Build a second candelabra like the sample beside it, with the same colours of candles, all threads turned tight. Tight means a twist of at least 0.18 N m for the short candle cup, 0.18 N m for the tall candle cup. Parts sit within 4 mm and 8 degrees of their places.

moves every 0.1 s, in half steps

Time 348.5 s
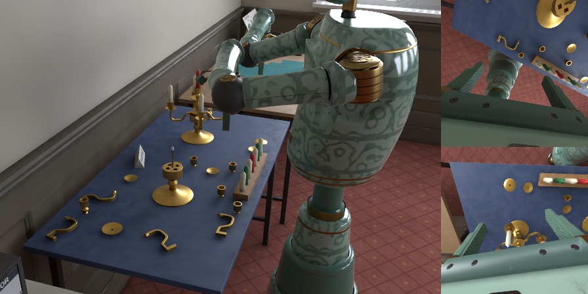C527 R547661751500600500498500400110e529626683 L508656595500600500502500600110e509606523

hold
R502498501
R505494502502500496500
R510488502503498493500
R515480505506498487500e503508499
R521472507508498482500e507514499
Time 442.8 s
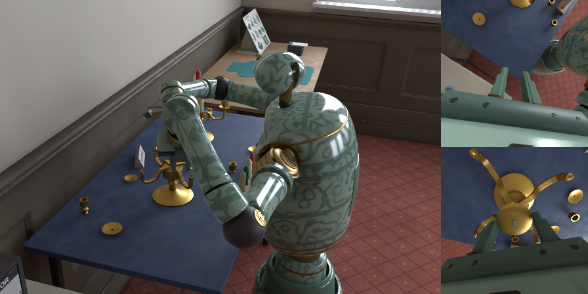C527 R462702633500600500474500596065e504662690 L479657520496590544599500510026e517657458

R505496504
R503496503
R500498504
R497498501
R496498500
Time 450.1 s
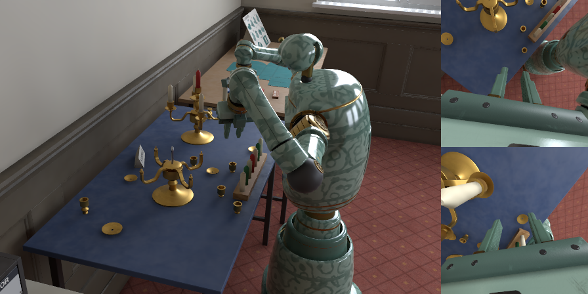C527 R530697759501600499591500542050e591661789 L514657575490590543598500522026e558657515

B491455510
B492460509
B493466508
B494472507
B495477506
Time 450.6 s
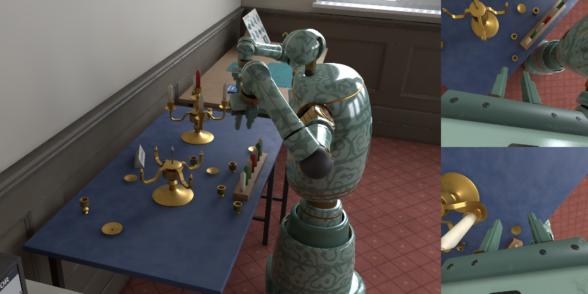C527 R533697775501600499590500544050e593661808 L522657590489590542597500525026e569657533

B497484504
B498491502
hold
hold
hold
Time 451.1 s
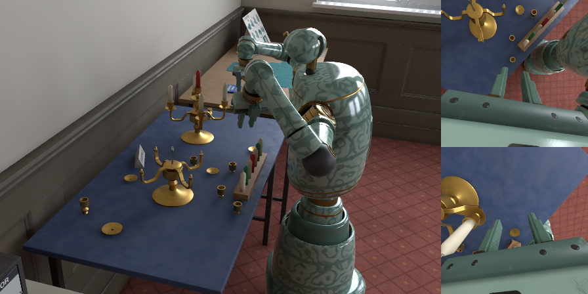C527 R533697777501600499589500545050e593661812 L524657592489590543597500525026e572657537

hold
hold
hold
R499512532498522499500
R494526567498546499500
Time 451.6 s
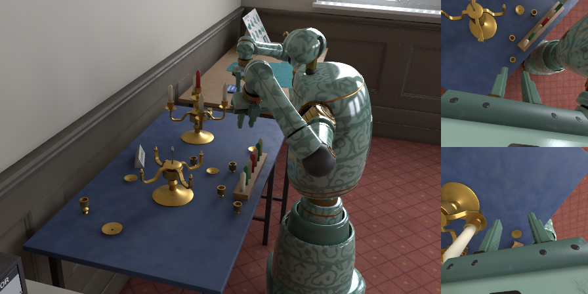C527 R533699782501600498593500536050e595661812 L524657592489590543597500525026e572657537

R481540595496562500500
R465550603496570500500
R444560600496570500500
R428566592496566500500
R414570580497560501500
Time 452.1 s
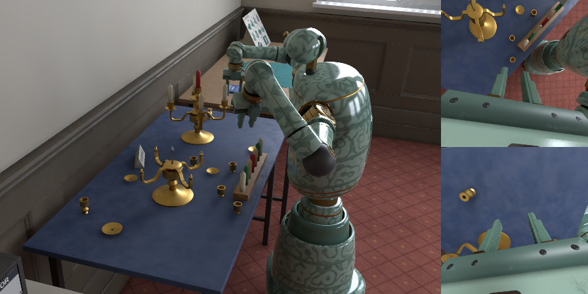C527 R520713807499600492597499477050e594663812 L524657592489590543597500525026e572657537

R404572567497556503500
R397572552497548503500
R397570544498542504500
R411560532498534504500
R434544521500524504500e434522477
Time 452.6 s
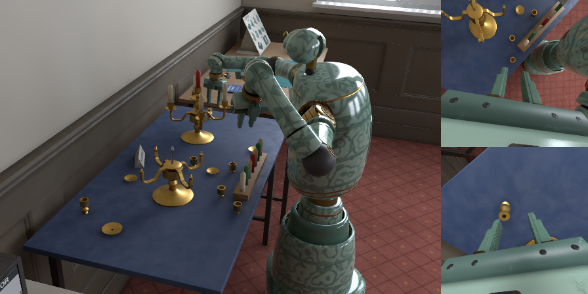C527 R496731819494599490582499443050e571673808 L524657592489590542597500525026e572657537

R463522510501512503500
hold
hold
hold
hold
hold
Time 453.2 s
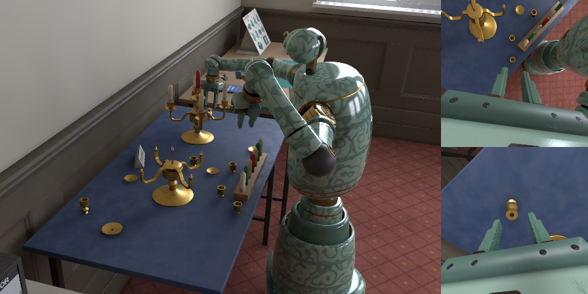C527 R493732820493599491580500440050e566674806 L524657592489590542597500525026e572657537

R497520503499500502500
R495540506
R498550505
R501546503
R503536499
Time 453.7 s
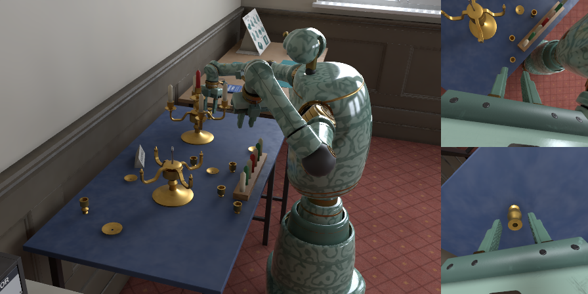C527 R492742821493599490580500440050e565678805 L524657592489590542597500525026e572657537

R501524498
R500512500
R500504500
hold
R501498498499500502460
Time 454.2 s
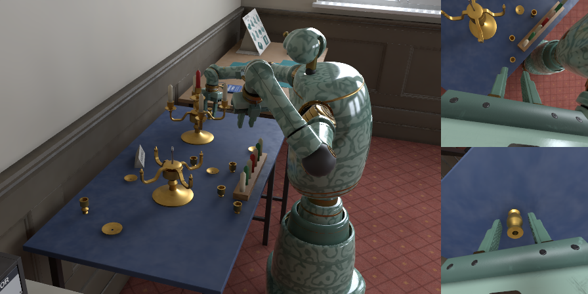C527 R492745821493599490580500440050e564680804 L524657592489590543597500525026e572657537

R502498501499500502460
R502500501500500500460
R500500500500500500490
R500500500500500500490
R500500500500500500490
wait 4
R500472500
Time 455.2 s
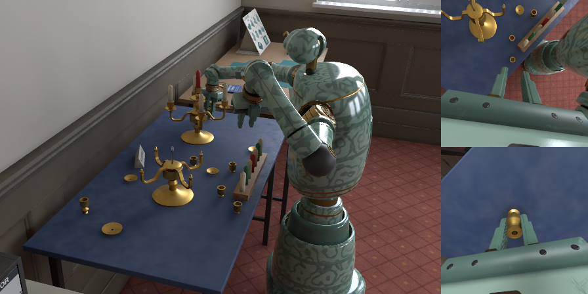C527 R492745821492599490580500440024e565680804 L524657592489590543597500525026e572657537

R500442500
R502420501
R504410495
R512400473497498501500
R522394446494494504500
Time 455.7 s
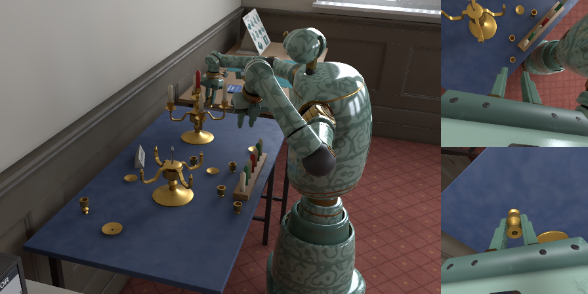C527 R493725818492599490580501440024e568672807 L524657592489590542597500525026e572657537

R530390428491490505500
R534390419491488505500
R534392414492486503500
R532392414490486502500
R528390414490482502500
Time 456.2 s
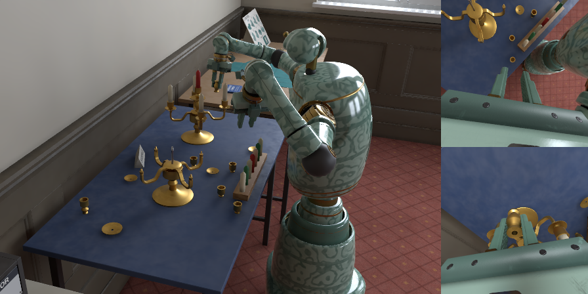C527 R501698798489598482586501449024e576664810 L524657592489590542597500525026e572657537

R526390413492480503500
R521392411492474503500
R514396410492470503500
R507414422495470502500
R502438437496474500500
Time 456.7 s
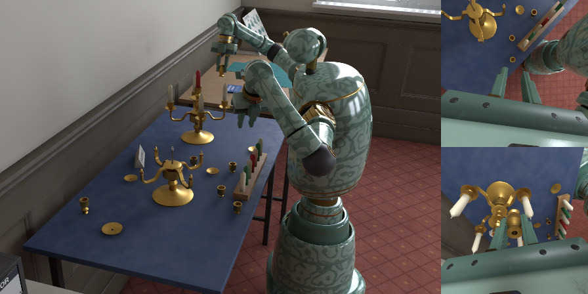C527 R506672776491596475595501470024e569657808 L524657592489590542597500525026e572657537

R499466464498484499500
R499488487
hold
hold
B500500501
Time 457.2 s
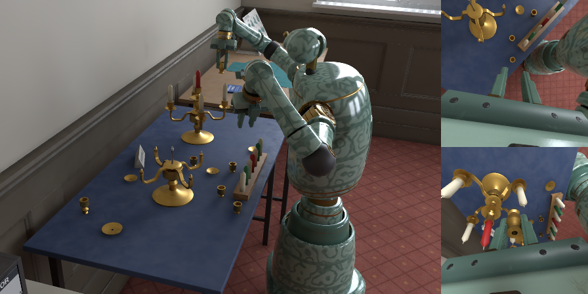C527 R505668772493596473597500476024e565655806 L524657592489590542597500525026e572657537

B500503507
B501509520
B501516535
B502523548
B502528559
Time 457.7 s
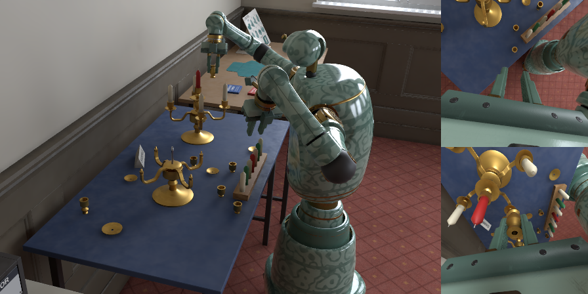C527 R494668752496596473599500487024e553655795 L532657576484590541593500536026e583657527

B501531568
B501534574
B501535577
B501535576
B501534573
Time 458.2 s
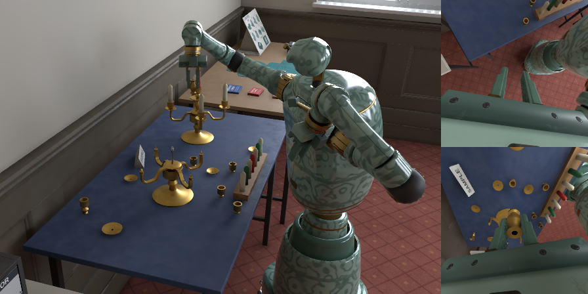C527 R476668698504596473599500514024e521655757 L560657539474590535580500559026e621657507

B502531566
B502526557
B501521545
B501515532
B501508518
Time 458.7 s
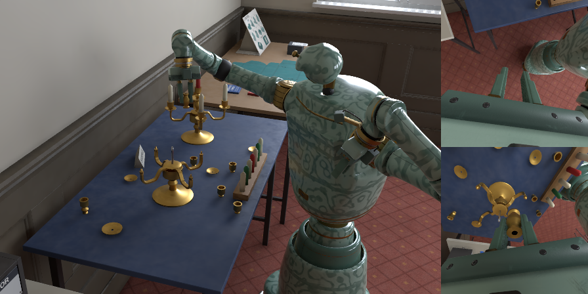C527 R472668663508596474595500531024e506655725 L583657520468590531569500572026e651657498

hold
hold
hold
hold
hold
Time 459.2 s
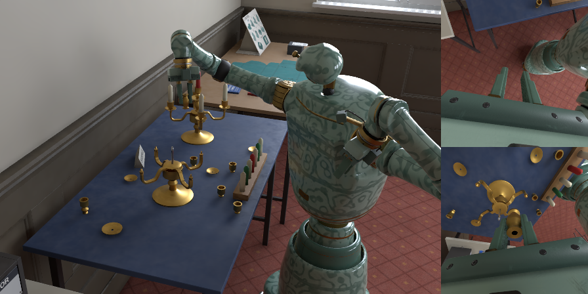C527 R472668662508596474595500531024e505655723 L583657520468590530569500573026e653657498

hold
hold
hold
hold
R507488470502480501500
R511482437504456502500
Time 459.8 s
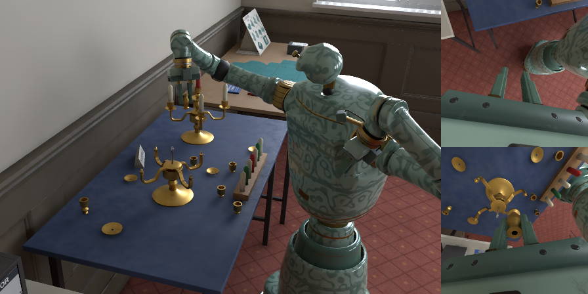C527 R473667659511596476592500540024e504654722 L583657520468590530569500573026e653657498

R503506411507442503500e464468429
R490542401510438507500
R480572408508440510500
R475586419508446512500
R478580437506460511500
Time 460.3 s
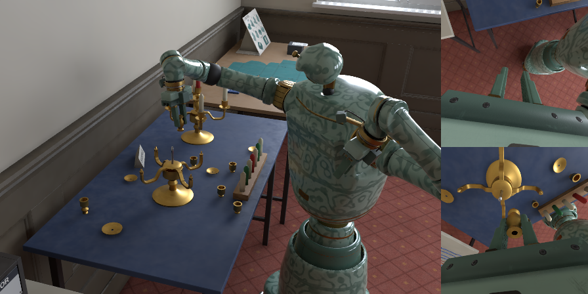C527 R469681636513599491560500580024e494651702 L583657520468590530569500573026e653657498

R484562453505472509500
R491534476502486505500
R497512492
hold
hold
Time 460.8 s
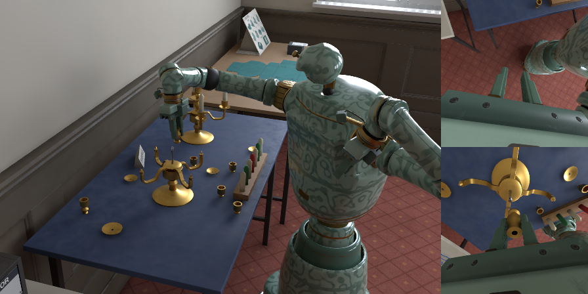C527 R467687631510599493552500585024e492654696 L583657520468590530569500573026e653657498

R491510505
R481522509
R478526510
R483520508
R494514504
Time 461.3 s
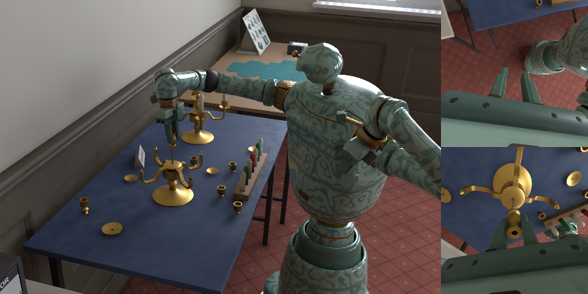C527 R463693633510599493552500585024e492657696 L583657520468590530569500573026e653657498

R499510502
R500508500
R500508500
hold
hold
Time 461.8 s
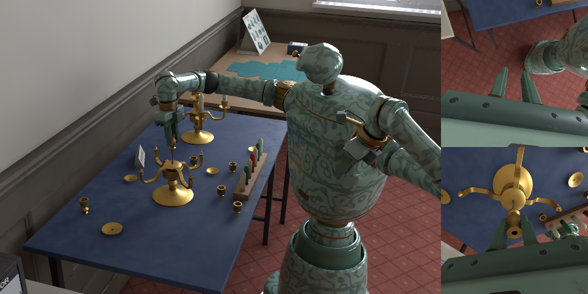C527 R462695632510599493552500585024e492658696 L583657520468590530569500573026e653657498

hold
R502504501
R502510501
R502514501
R502512501
R502508501
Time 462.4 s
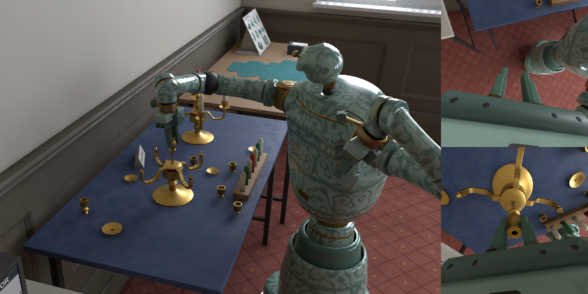C527 R463697633510599493553501585024e492659697 L583657520468590530569500573026e653656498

hold
hold
R500504500
R497502501
R498502499
R500500496
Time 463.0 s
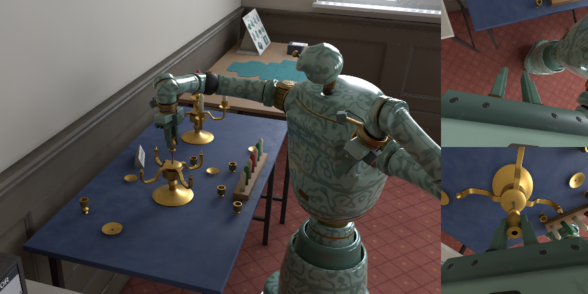C527 R462697633511599493553500585024e492659697 L583657520468590530569500573026e653657498

R503498497
R505496498
hold
R506496501
R505496502
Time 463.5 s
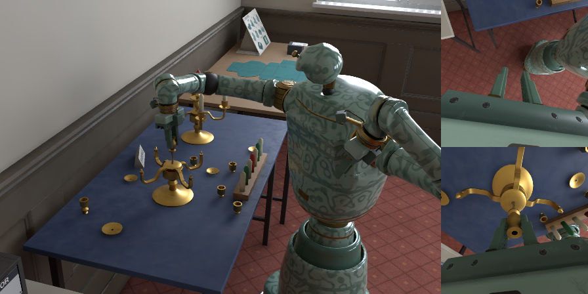C527 R463697633510599494553500585024e492659697 L583657520468590530569500573026e653657498

R503498503
R500498504
R498498504
R497498501
R499498497
